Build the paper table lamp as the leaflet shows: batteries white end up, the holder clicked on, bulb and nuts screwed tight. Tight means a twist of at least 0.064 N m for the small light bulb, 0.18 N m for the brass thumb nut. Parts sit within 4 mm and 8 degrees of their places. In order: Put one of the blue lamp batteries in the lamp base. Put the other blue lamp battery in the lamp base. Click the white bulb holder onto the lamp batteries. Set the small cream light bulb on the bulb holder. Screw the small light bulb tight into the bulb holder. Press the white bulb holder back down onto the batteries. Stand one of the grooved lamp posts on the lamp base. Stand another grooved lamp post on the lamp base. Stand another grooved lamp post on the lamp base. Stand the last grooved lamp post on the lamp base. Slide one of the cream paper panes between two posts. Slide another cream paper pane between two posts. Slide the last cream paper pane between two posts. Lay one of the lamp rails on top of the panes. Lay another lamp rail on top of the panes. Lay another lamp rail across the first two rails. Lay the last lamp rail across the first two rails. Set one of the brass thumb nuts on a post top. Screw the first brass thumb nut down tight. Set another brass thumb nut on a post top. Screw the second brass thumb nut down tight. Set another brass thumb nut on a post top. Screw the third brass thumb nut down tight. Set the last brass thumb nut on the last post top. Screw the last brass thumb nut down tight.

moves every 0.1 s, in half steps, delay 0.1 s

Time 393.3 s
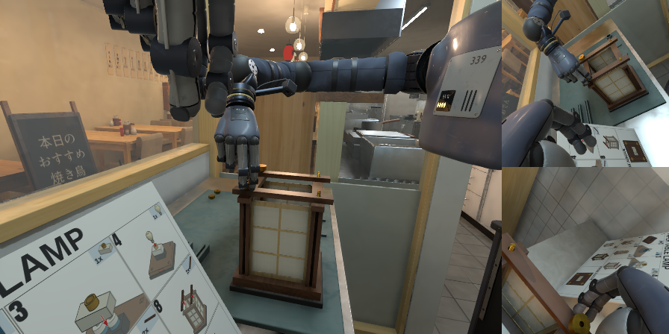C514 R495535364500600501497501400017t513530624i525562625m507562625r490542557l478541551e530479457 L488498286500600500495500400020t515471624i524435625m506436625r490460566l479461560e554479250

R500498500500566500500e507444506
R500498500500564500500e502466495
R502498499500560500500
R502498499500548500500t506514496i498492498m500495498r500501500
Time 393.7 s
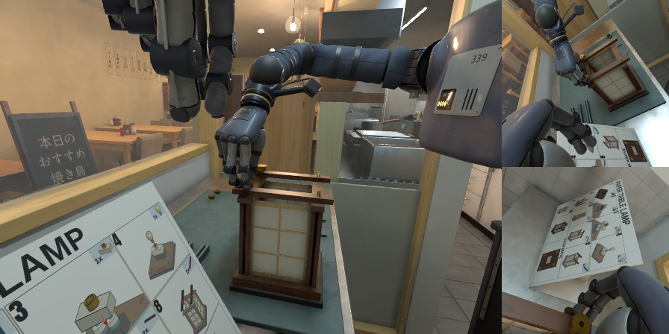C514 R495535364500600500448500415017t513530624i525562625m506562625r490542556l478542551e532467459 L488499286500600500495500400020t515471624i524435625m506436625r490460566l479461560e554478250

R500498500500526500500
hold
R502498499500502500500
hold
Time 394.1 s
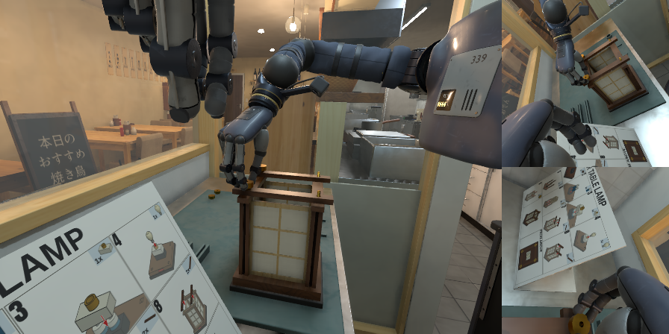C514 R495535364500600500431500428017t513530624i525562626m506562625r490543556l478542551e532465457 L488499286500600500495500400020t515471624i524435625m506436625r490460566l479461560e554478250

hold
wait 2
Rt508514496
R501498497
hold
